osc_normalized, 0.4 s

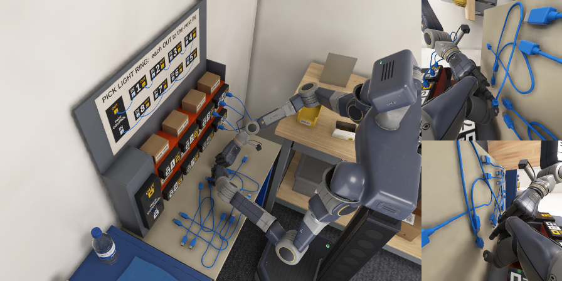R 583 -10 38, 68 19 -71, -28 96 0, 15, tips 15 26 124, 16 68 125, 6 43 74, -10 40 66, -21 39 59. L 563 92 46, 70 -2 -71, 3 100 0, 3, tips 15 -34 124, 16 -59 126, 6 -45 62, -10 -42 56, -22 -42 51. Base. Camera 193 839 1280, 30 -58 -76, -89 -46 1

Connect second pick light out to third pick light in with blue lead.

[-0.014, -0.001, -0.145, -0.003, -0.009, 0.021, 0.96, 0.003, 0.041, -0.007, 0.005, -0.036, -0.008, 0.000, 0.000, 0.000, 0.000, 0.000, -0.007, 0.000, 0.000, 0.000, 0.000, 0.000, 0.000, 0.000, 0.000, 0.000, 1.00, 0.000, 0.000, 0.000, 0.000, 0.000, 0.000, 0.000, 0.000, 0.000, 0.000, 0.000, 0.000, 0.000, 0.000, 0.000, 0.000, 0.000, 0.000]
